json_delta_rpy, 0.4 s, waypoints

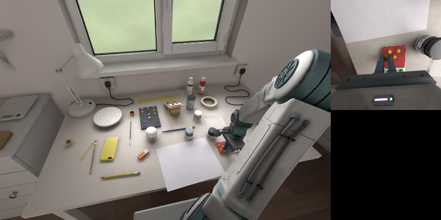R 350 -250 771, 0 0 -100, 100 0 0, 10. Base. Head -11 42. Camera 5 134 1421, 72 -14 -67, -20 -98 0

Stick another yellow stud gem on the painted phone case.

{"arm": {"position": {"x": 0.0, "y": 0.0, "z": -3.1}, "grip": 0.23}}
